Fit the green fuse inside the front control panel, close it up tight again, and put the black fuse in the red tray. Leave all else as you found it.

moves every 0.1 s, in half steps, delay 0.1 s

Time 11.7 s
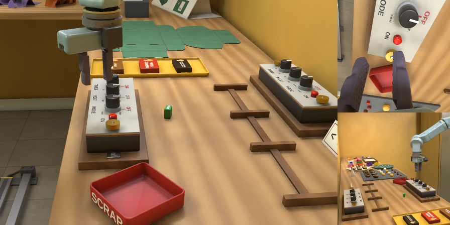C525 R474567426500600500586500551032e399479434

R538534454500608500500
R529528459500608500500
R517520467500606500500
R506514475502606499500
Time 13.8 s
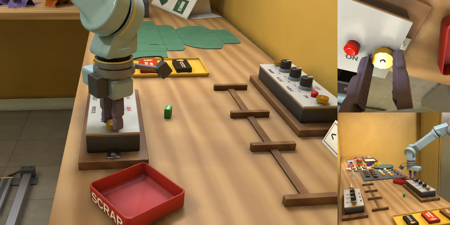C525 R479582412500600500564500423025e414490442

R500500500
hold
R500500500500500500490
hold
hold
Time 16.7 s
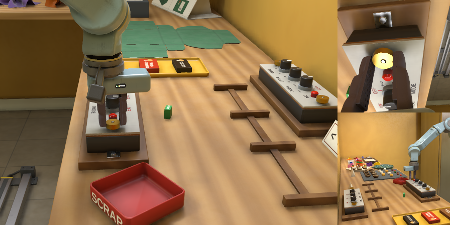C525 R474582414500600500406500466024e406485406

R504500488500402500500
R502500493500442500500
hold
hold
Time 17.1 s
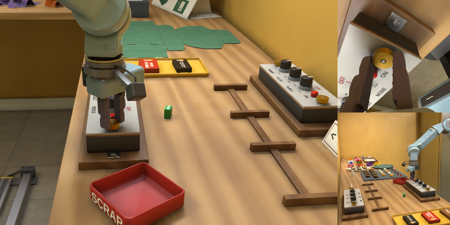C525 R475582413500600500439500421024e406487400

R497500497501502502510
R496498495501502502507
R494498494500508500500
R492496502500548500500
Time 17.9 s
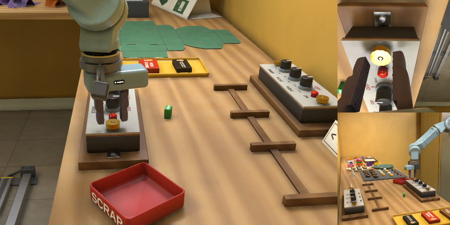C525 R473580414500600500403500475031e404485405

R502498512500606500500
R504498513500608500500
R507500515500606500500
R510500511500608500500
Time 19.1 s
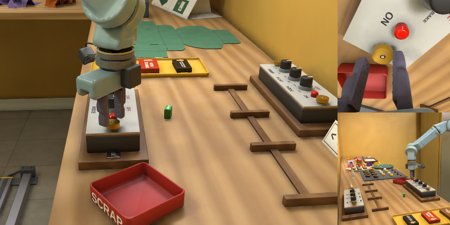C525 R479580417500600500564500576031e410485427

R506500487500616500500
R503500484500616500500
R501500485501618502500
R498502486503618501500
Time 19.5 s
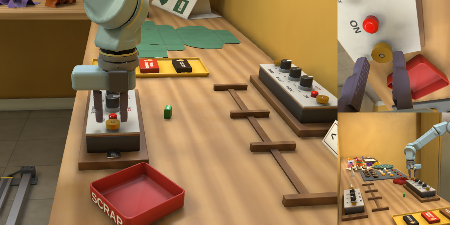C525 R480580414500600499600500498031e412487434

R494502487500618500500
R491502490500616500500
R489506493501618502500
R489508491500608500500
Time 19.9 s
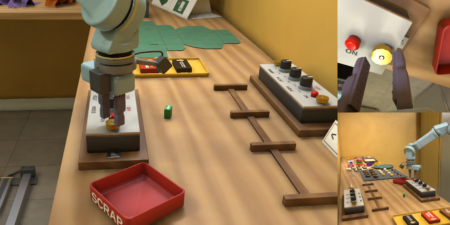C525 R479580412500600500561500421031e414490441

R492510496500564500500
R496508499
hold
hold
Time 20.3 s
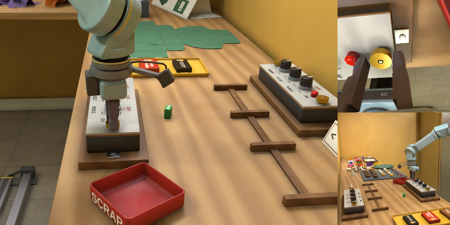C525 R478582411500600500525500403031e415492446

R500500500500500500487
R501500502
R499500504500492500500
R506500504499450498500
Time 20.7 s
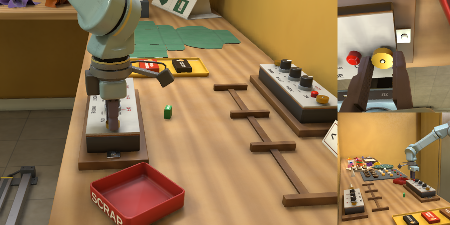C525 R477582412499600500526500403025e415492446

R508500506499406498500
R509500510499384498500
R508500510500382500490
R504500513500382500500
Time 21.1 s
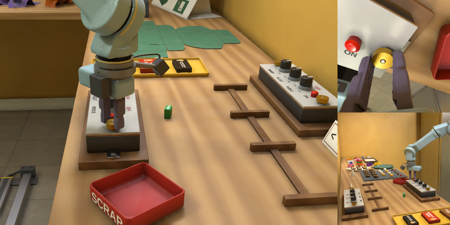C525 R479582413500600500582500442025e414490440

R502500514499380498500
R498500513499382498500
R496500514499382498500
R494500513500382500500
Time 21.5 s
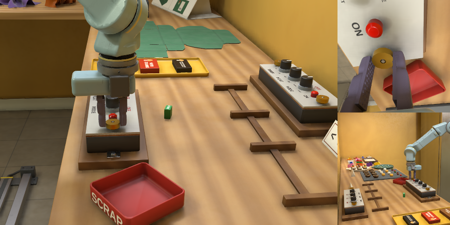C525 R480582415500600500596500528024e412488433

R491500511500380500500
R488500508500384500500
R487500506500384500500
R486500502500384500500e487492460
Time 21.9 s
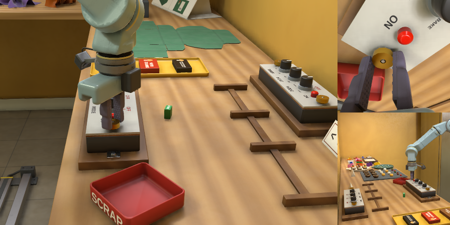C525 R478582418500600500539500592024e410486426

R485500501500382500500
R487500498500386500500
R488500496500388500500
R489500493500388500500
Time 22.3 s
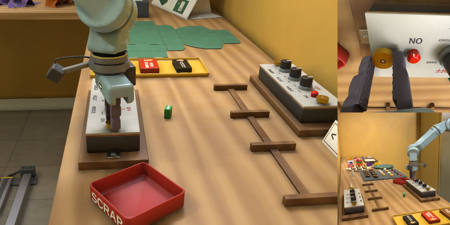C525 R476582418500600500453500588024e408485418

R491500490499388498500
R494500489499390498500
R496500489500390500500
R498500488500392500500
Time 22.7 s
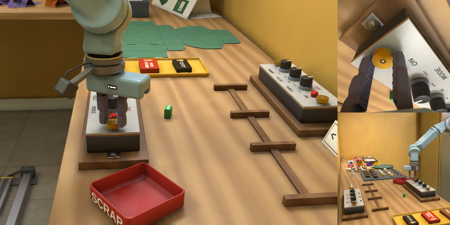C525 R474582416500600500403500524024e406485410

R502500487500394500500
R504500488500394500500
R507500489500392500500
R508500491500406500500
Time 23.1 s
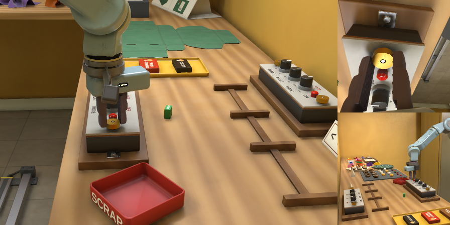C525 R474582413499600500416500446024e406486403

R505500496500446500500
hold
R502500499
hold
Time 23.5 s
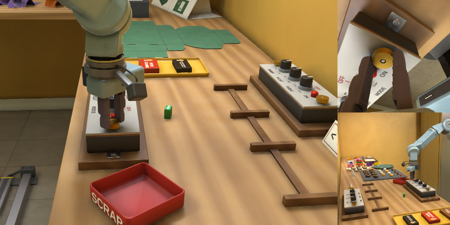C525 R475582413499600500439500421024e406488399

R501500497500502500510
R499500496500502500506
R497498497499514498500
R492494502500554500500
R490490509500590500500
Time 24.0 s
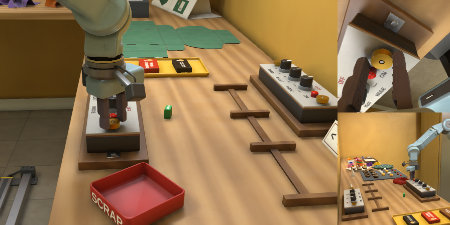C525 R475582412500600500435500424030e406487399

R494492513500606500500
R496494512500608500500
R499498511500608500500
R502498512500608500500
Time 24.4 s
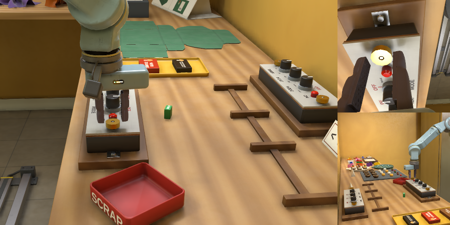C525 R473580414500600500401500487030e405484406

R504498513500606500500
R506500513500606500500
R508500512500608500500
R511500509500610500500
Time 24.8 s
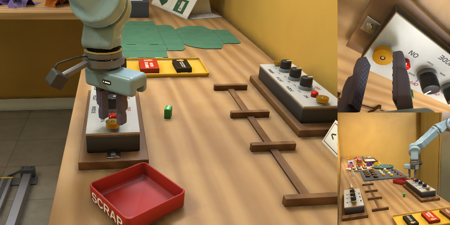C525 R474580417500600500422500563030e405483414

R513500506500612500500
R514500504500612500500
R515500501500612500500
R514502498503614501500
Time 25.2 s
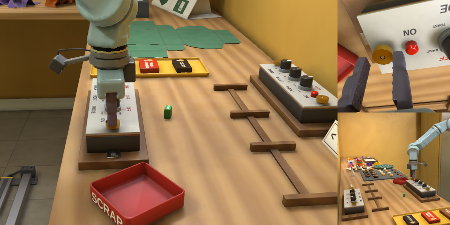C525 R477580418500600500495500600031e407484422

R515502493503618501500
R513500489500618500500
R509500489500618500500
R506500487501620502500
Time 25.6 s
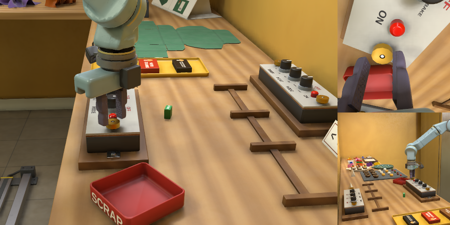C525 R480580417500600500574500568030e410486428

R503500484501618502500
R501500485500616500500e506506523
R496500487500618500500
R492502488501616502500
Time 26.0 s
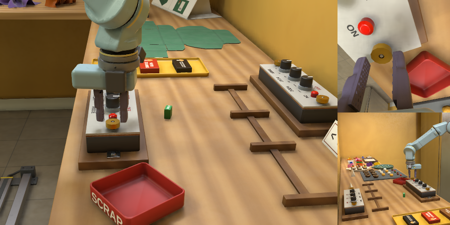C525 R481580414500600500599500484030e412488434

R491502490501618502500
R489506491500618500500
R489510493500604500500
R492510496500560500500
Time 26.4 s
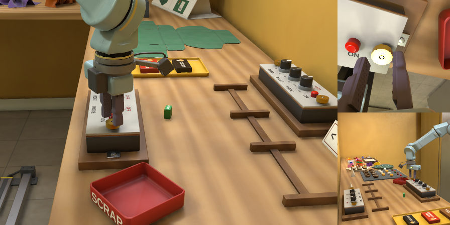C525 R478580412499600500550500414030e414490442

R497506499500518500500
R500504500
hold
hold
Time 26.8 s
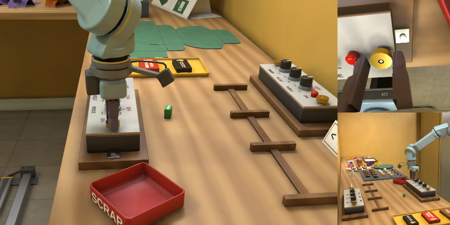C525 R478582411500600500525500403030e414491445

hold
R499498503500500500487
R500498506500492500500
R504500507500450500500
R509500508500406500500
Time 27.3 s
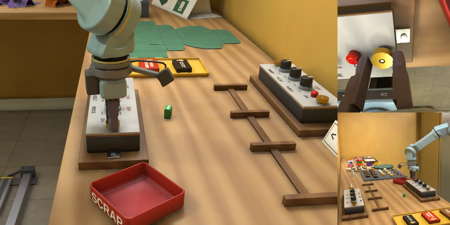C525 R477582412500600500528500404026e414491445

R509500510499386498500
R508500512499380498500
R504500513500380500490
R502500514500382500500
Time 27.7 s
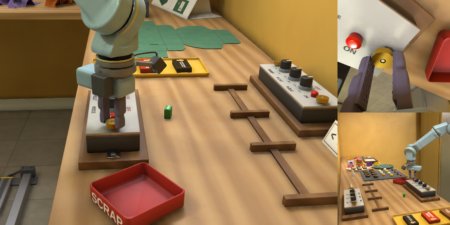C525 R479582413500600500588500452025e413489437

R499500515500382500500
R496500514500380500500
R492500513500380500500
R489500512500380500500
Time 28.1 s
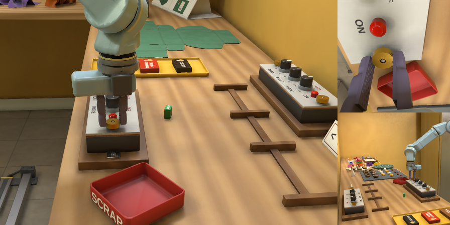C525 R480582416500600500593500538024e412487430

R489500510500380500500
R485500507500382500500
R487500504500384500500
R485500501500386500500
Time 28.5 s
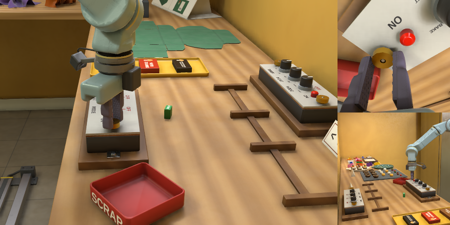C525 R478582418500600500528500596025e409485423

R487500498500386500500
R486500496500388500500
R489500493500388500500
R491500490500386500500
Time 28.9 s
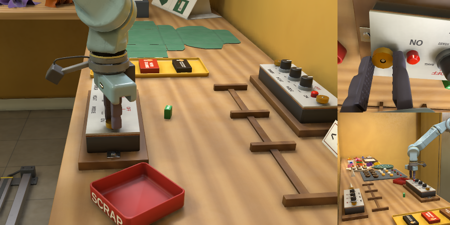C525 R475582418500600500446500584025e407484416

R492500490500390500500
R496500489499392498500
R498500488499392498500e496508457
R500500487500394500500
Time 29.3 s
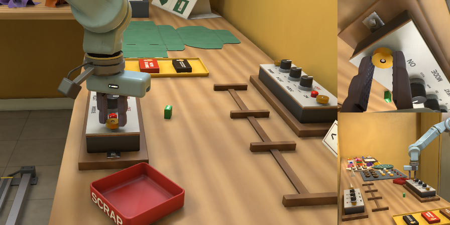C525 R474582416499600500401499516025e406485409

R504500488500394500500
R507500489500392500500
R508500491500404500500
R504500494500440500500
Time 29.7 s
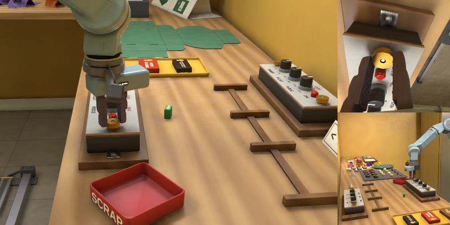C525 R474582413499600500420499440024e406487400

hold
R502502499
hold
R502500499500500500510
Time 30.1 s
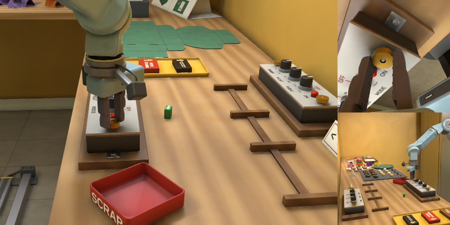C525 R475582413499600500439500421025e406488398

R499500498500500500506
R497500497500512500500
R492494502500550500500
R492490509500588500500
